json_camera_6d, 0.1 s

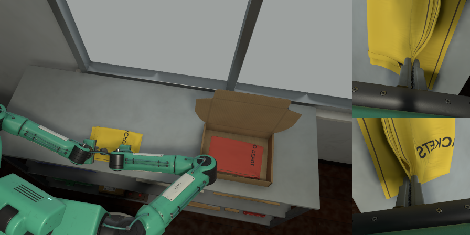R -236 181 1494, 6 -1 100, 14 -99 -2, 2. L -401 158 1506, 8 0 100, -13 99 1, 3. Base. Camera 1457, 0 -45 -89
{"right": {"position": [-0.236, 0.181, 1.494], "rotation": [-0.988, -0.140, 0.062, 0.139, -0.990, -0.019], "gripper": 0.002}, "left": {"position": [-0.401, 0.158, 1.506], "rotation": [0.988, 0.132, -0.075, -0.132, 0.991, 0.009], "gripper": 0.003}, "base": [0.000, 0.000, 0.000]}

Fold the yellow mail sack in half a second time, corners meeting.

{"right": {"position": [-0.234, 0.150, 1.467], "rotation": [-0.988, -0.140, 0.063, 0.144, -0.987, 0.069], "gripper": 0.000}, "left": {"position": [-0.399, 0.129, 1.478], "rotation": [0.988, 0.135, -0.069, -0.141, 0.987, -0.079], "gripper": 0.000}, "base": [0.000, 0.000, 0.000]}
